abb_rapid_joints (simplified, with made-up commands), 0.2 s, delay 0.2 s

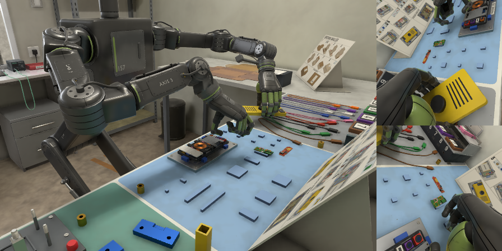R joints 70 32 -74 106 46 -73 51, 517 -43 48, 2 3 -100, 93 38 3, 31, tips 15 15 108, 16 79 108, 7 43 74, -10 40 66, -22 39 59. L joints 80 56 -83 90 103 -57 -30, 525 229 53, -3 -2 -100, -53 85 0, 67, tips 14 -8 125, 20 -90 125, 4 -91 125, -13 -91 122, -27 -85 109. Torso joints 328. Base. Camera 765 -709 388, -47 79 -40, 86 51 1
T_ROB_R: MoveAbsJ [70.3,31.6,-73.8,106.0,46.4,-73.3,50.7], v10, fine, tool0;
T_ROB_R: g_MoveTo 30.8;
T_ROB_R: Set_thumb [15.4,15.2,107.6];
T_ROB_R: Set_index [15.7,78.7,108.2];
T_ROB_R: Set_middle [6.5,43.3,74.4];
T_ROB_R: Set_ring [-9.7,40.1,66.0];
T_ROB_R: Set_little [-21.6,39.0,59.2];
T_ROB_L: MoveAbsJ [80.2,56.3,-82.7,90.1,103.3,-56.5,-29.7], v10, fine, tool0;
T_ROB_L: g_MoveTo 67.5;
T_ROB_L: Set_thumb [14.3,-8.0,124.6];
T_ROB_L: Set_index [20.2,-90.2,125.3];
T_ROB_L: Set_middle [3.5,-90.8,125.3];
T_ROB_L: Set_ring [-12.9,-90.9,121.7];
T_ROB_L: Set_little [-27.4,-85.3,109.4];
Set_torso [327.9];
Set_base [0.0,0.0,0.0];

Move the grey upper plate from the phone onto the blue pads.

T_ROB_R: MoveAbsJ [69.1,29.6,-74.4,113.3,38.8,-89.7,71.8], v150, fine, tool0;
T_ROB_R: g_MoveTo 31.3;
T_ROB_R: Set_thumb [15.3,15.0,107.6];
T_ROB_R: Set_index [15.4,79.0,108.2];
T_ROB_R: Set_middle [6.5,43.5,74.0];
T_ROB_R: Set_ring [-9.8,40.1,65.3];
T_ROB_R: Set_little [-21.1,39.3,59.1];
T_ROB_L: g_MoveTo 52.9;
T_ROB_L: Set_thumb [18.3,-69.0,100.7];
T_ROB_L: Set_index [20.0,-53.0,119.3];
T_ROB_L: Set_middle [4.1,-69.7,122.0];
T_ROB_L: Set_ring [-12.4,-81.0,121.4];
T_ROB_L: Set_little [-27.4,-85.4,109.4];
Set_base [-0.1,0.0,0.0];
